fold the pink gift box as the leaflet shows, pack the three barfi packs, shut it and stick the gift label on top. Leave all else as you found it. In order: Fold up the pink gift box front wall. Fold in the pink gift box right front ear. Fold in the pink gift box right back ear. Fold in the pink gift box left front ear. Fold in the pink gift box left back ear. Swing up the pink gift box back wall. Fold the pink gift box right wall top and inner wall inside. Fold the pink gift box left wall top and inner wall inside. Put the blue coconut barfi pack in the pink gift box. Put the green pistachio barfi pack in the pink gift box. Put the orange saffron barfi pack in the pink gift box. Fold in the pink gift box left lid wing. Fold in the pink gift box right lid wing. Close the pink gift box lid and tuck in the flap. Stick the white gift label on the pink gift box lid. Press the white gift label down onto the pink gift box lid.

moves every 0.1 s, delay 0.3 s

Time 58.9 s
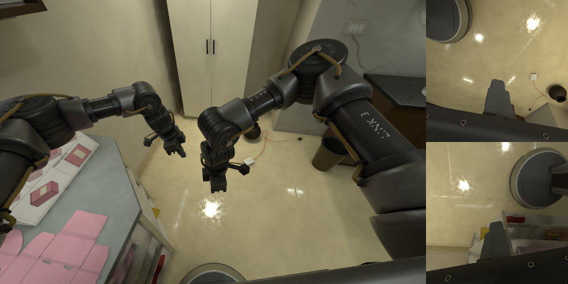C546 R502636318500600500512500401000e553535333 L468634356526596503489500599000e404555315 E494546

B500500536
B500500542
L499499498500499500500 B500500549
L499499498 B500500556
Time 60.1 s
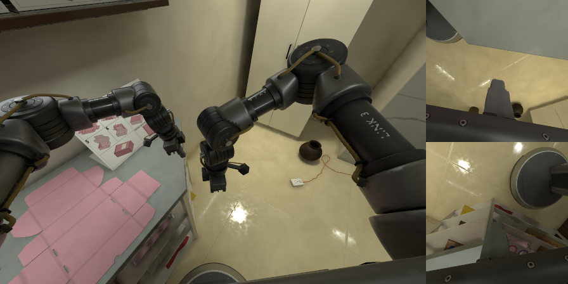C546 R502635319500600500512500401000e556536333 L467634357526597503488500599000e406555319 E494546

R500500500 B500500584
L500500500 B500500584
B500500582
B500500580
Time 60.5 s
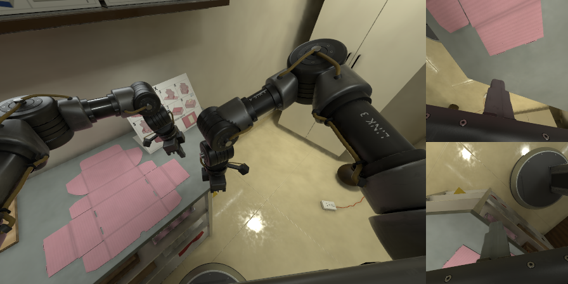C546 R502635319500600500512500401000e556536333 L467634356526596503488500599000e407555319 E494546

B500500578
B500500574
B500500568
B500500564
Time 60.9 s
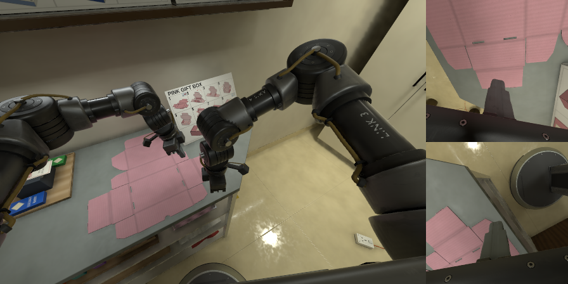C546 R502635319500600500512500401000e556536333 L467634357526596503488500599000e406555319 E494546

B500500559
L501499500 B500500553
B500500547
R501500500 B500500538
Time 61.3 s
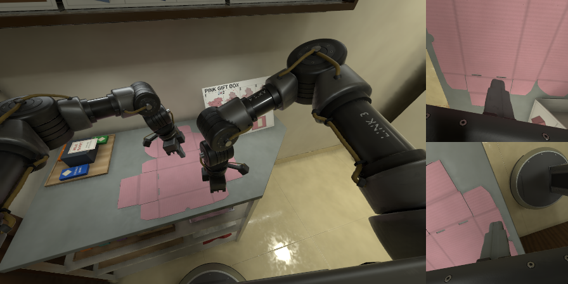C546 R502635319500600500512500401000e555536333 L467634357526596503488500599000e406555318 E494546

L502500500 B500500531
B500500523
B500500516
R502500499 L502500500 B500500508
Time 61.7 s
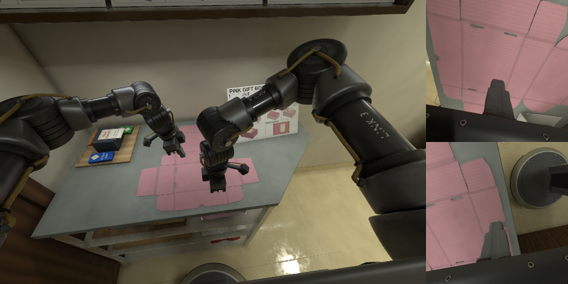C546 R502635319500600500512500401000e554536334 L468634357526596503488500599000e405555318 E494546

hold
hold
hold
hold
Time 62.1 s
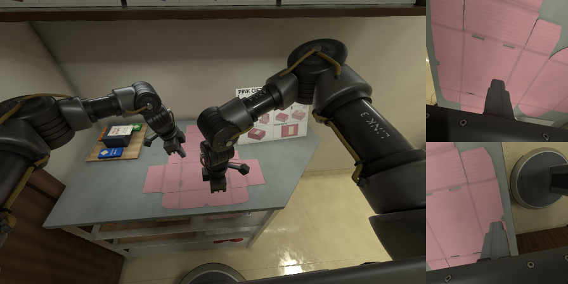C546 R502635319500600500512500401000e553536334 L468634357526596503488500599000e404555317 E494546

hold
E504502
E522510
E548522
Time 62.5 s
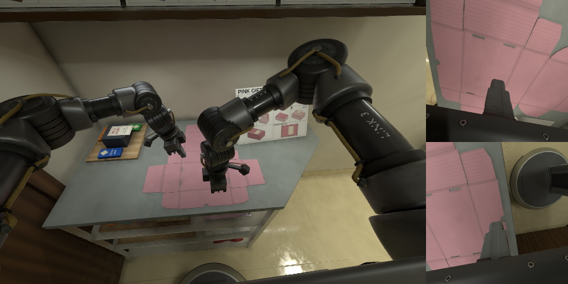C546 R502635319500600500512500401000e553536334 L468634357526596503488500599000e404555317 E494546

E567530
E565530
E544520
hold
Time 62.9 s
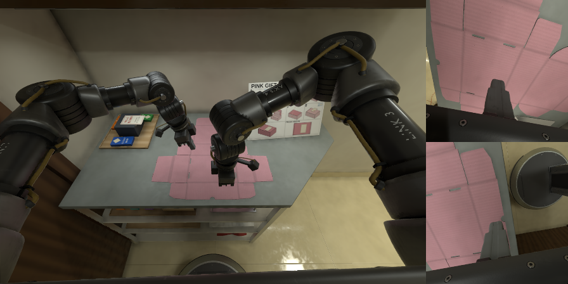C549 R512634319500600500500500400000e564535328 L483633360526596500499500600000e414554328 E500549

hold
hold
hold
hold
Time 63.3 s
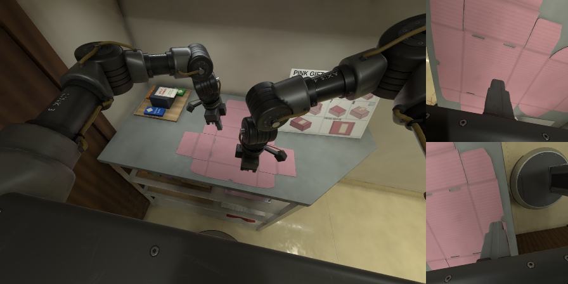C554 R529633316500600500482500402000e582533316 L508631362526596495518500598000e434553343 E511554

hold
R500516494 L506515499500501499500
R499533489500501500500 L513531497499501497500
R498546485500502500500 L518543496499501496500
R498549484500502500500 L520546497499502496500
R499545485 L519545497499502496500
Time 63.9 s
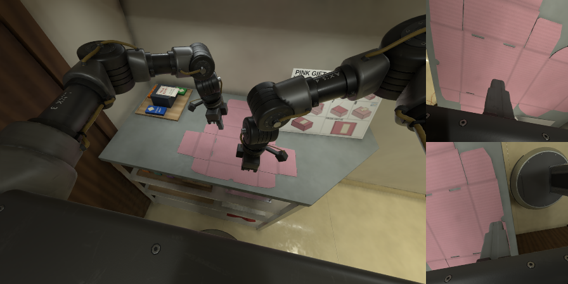C554 R529635315500600500481500402000e582535316 L509633363526596495519500598000e436554344 E511554

R499537487500501500500e495530501 L517540496500502496500
R499527492e495521500 L511530497
R499519497e498514500 L504519498
R500511501 L500511500
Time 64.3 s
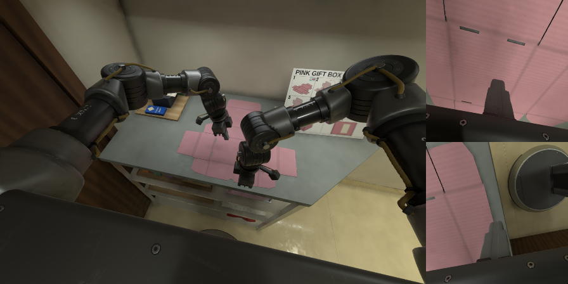C554 R529653309501600500479500402000e579551317 L516651361531595492521501598000e442567342 E511554

R501507502 L500508500
R502503505 L501505501
R502501508 L500505500
R502500509 L500507499
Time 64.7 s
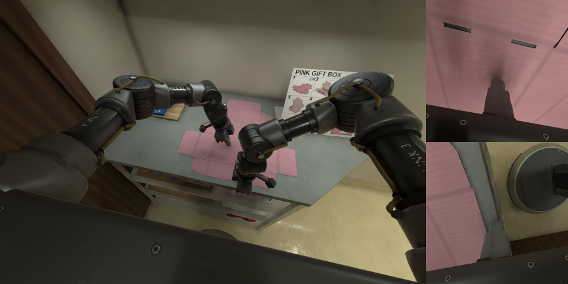C554 R528662307500600500478500402000e578558317 L519660360533594493522500598000e444573340 E511554

R502500507 L500511499
R501500504 L500512499499500500500
hold
hold
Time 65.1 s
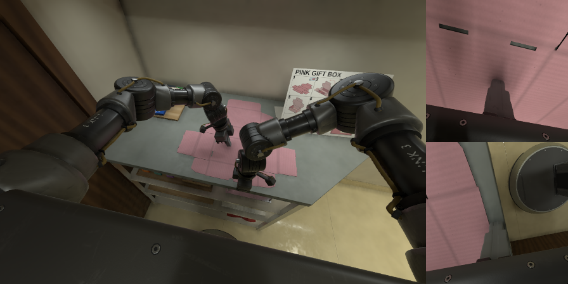C554 R529662310501600500478500402000e578558318 L519661361533594493522499598000e445574341 E511554

R501494505
R501487506
R502481508
R503478510
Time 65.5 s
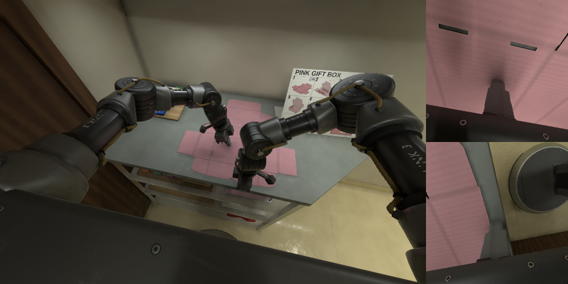C554 R529662311500600499478500402000e579558318 L519661362534594493522499598000e445574341 E511554

R503477514
R502480513502501500500
R500493503508501499500
R497509490515500497500e475504504
